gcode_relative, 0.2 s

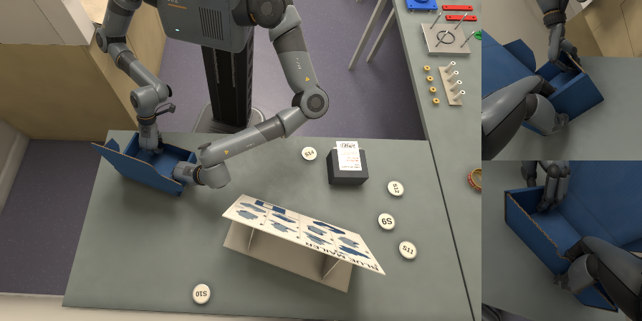R 418 -101 19, -18 -2 -98, 97 14 -18, 0, tips 17 36 123, 24 54 123, 6 51 124, -13 47 120. L 505 46 32, -1 -20 -98, 3 98 -20, 4, tips 16 -38 122, 25 -58 124, 6 -60 123, -14 -61 120. Base. Camera 813 361 1020, -39 -13 -91, -30 95 -1

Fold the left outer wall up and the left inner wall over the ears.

T1 G91 G1 X-1.7 Y-0.5 Z15.6 A0.3 B-2.5 C-0.1 S1.6
T1 M100 (thumb) 0.4 -1.8 -0.1
T1 M100 (index) 0.1 2.6 0.1
T1 M100 (middle) 0.0 1.8 0.3
T1 M100 (ring) 0.0 1.6 0.2
T2 G91 G1 X0.0 Y0.0 Z0.0 A0.4 B-0.1 C0.0 S0.0
M100 (base) 0.0 0.0 -0.1
